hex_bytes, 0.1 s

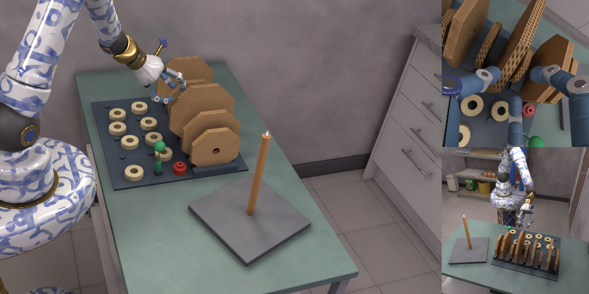R -41 871 1308, 67 71 23, 33 0 -94, 39, tips 0 -28 147, 24 14 146, -24 14 146. Base. Camera 1091, 7 63 77, 99 -11 0

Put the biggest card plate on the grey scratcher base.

7EF7F7832800800800B95800800800800800800800800800800800800
